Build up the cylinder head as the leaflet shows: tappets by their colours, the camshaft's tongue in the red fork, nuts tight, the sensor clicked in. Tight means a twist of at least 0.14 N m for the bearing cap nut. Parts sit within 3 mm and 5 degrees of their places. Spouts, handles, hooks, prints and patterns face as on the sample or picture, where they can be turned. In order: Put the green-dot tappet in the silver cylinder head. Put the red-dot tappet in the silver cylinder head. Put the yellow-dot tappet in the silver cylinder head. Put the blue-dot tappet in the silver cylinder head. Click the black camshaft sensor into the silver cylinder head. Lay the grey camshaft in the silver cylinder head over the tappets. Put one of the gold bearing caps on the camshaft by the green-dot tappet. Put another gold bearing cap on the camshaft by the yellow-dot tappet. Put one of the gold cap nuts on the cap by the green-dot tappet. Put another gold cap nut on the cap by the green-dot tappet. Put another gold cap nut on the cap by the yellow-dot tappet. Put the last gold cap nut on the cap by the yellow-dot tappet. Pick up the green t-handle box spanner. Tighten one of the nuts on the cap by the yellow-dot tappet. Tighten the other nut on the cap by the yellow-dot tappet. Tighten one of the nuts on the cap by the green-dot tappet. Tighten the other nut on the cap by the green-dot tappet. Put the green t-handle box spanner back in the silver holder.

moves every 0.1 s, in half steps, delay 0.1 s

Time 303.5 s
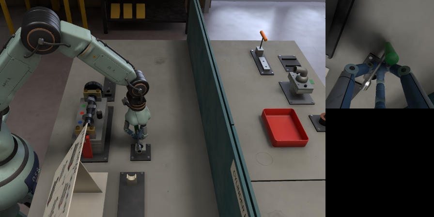C542 R484725461501600495599500514003t500486646i505505644m494505643e421605447

hold
R500488500
R500476500
R500470500
R500468500
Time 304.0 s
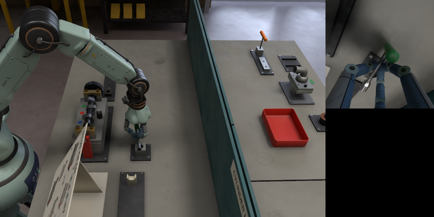C542 R484723461501600495599500514003t500486646i505505644m494505643e420604447

R500466500
R500468500
R502472501
R500476500
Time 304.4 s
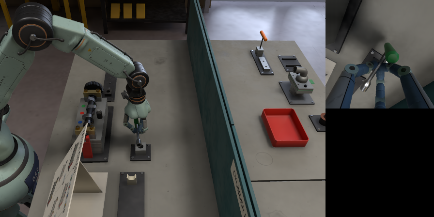C542 R484716461501600495599500514003t500486646i505505644m494505643e417601446

R500486500
hold
hold
R502492501507500500500
